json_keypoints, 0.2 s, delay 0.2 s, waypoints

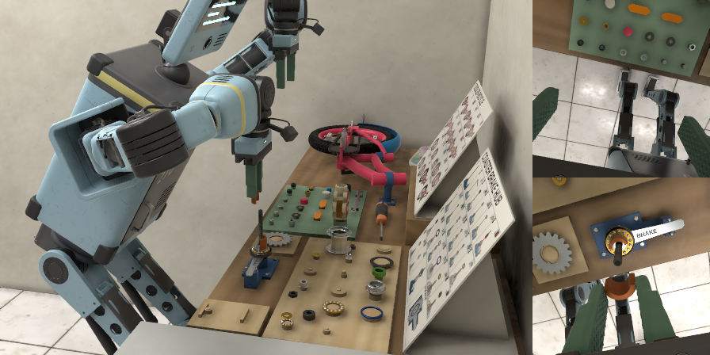R 378 -196 188, 0 0 -100, -3 -100 0, 27. L 354 213 354, 0 0 -100, 0 -100 0, 110. Base. Camera 715 -1389 627, -24 92 -32, 97 25 -1
{"right": {"points": [378.2, -196.7, 308.3, 378.8, -172.7, 188.4, 377.3, -219.6, 188.2]}, "left": {"points": [353.7, 213.3, 473.9, 354.0, 148.3, 353.9, 353.6, 278.3, 353.9]}, "base": [0.0, 0.0, 0.000]}

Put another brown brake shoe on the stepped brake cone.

{"right": {"points": [378.3, -196.8, 248.3, 378.3, -186.2, 128.4, 377.8, -206.2, 128.3]}, "left": {"points": [354.2, 212.1, 473.9, 354.5, 147.2, 353.9, 354.1, 277.2, 353.9]}, "base": [0.1, 0.3, 0.000]}
